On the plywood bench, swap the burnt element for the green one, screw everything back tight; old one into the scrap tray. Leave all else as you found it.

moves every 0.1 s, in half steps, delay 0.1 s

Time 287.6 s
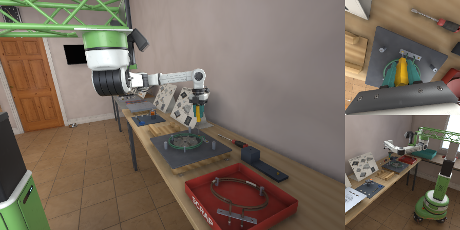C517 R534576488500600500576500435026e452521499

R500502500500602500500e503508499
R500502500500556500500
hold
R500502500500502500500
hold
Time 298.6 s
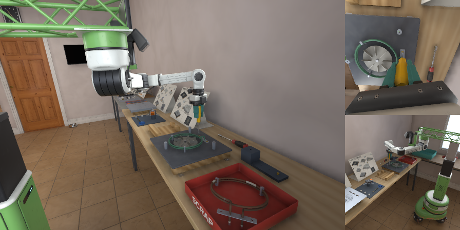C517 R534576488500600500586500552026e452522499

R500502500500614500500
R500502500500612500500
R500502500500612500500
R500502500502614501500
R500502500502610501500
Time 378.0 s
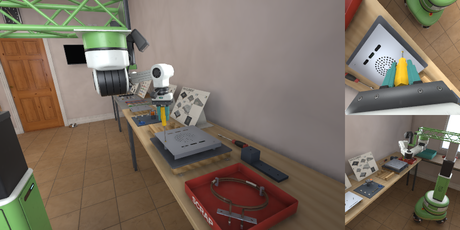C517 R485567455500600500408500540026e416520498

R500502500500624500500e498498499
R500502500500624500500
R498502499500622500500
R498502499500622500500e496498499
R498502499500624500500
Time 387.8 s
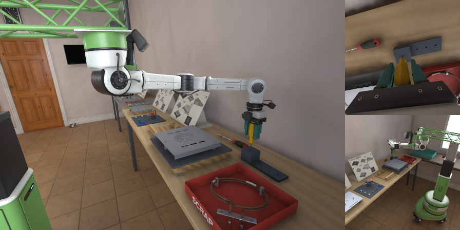C517 R589587435499600500537500407043e514523469

hold
Re498510499
Re497526497
Re496542492
Re495546490
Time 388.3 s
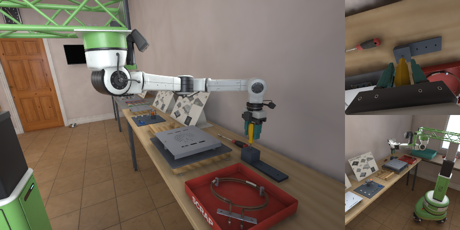C517 R589587435499600500537500407043e513528468

Re496546488
Re496544486
Re497544482
hold
Re500514494
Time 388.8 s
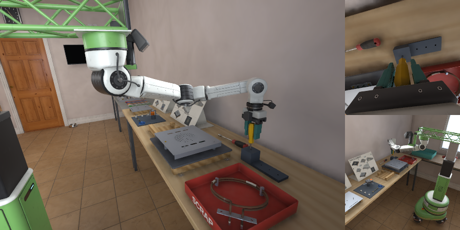C517 R589587435499600500537500407043e512538465

hold
hold
hold
R500494500
R500468500
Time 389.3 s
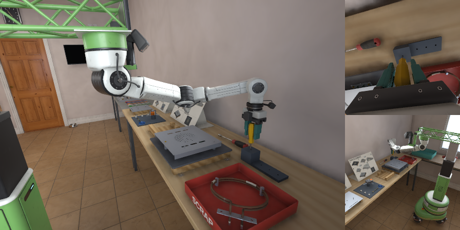C517 R589587435499600500537500407043e512540464

R500436500e508460509
R500420500e510436516
R498422499500500500540e506426519
R490428497500500494540e497446522
R483434494502498488540e481460532
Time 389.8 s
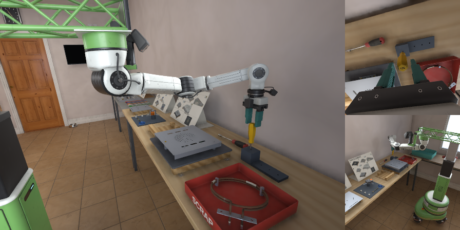C517 R589570435500600500537500407043e514528467

R471444493502500482540e467470544
R459452489504500474540e453482552
R452456486504500470540
R452458486504500470500
R452458486504500470500
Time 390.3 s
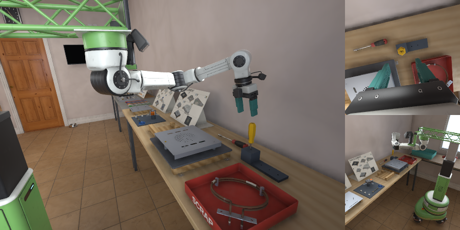C517 R579556432523597504537495407072e505521478

R454460487506500470500
R465470491503500478500
R478482495502500488500
R490492497
R498496499501500498500
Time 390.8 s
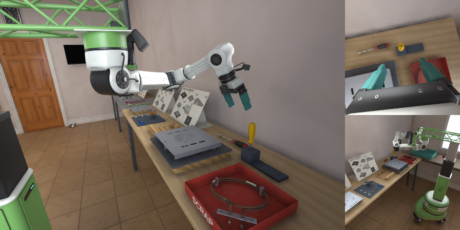C517 R570548430542591507535491407090e495521486

hold
R500500500
hold
hold
hold
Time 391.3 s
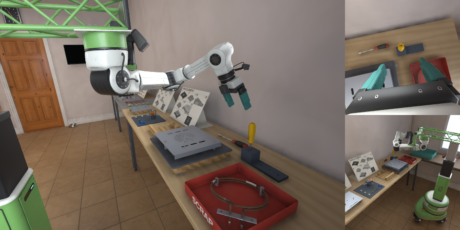C517 R570548430542590507535491407090e495521486

hold
hold
hold
hold
hold
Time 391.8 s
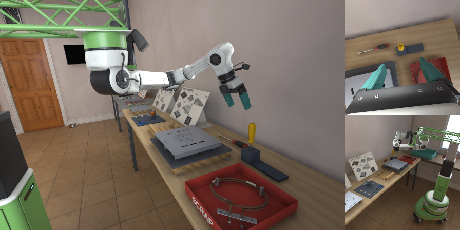C517 R570548430542591507535491407090e495521486

done
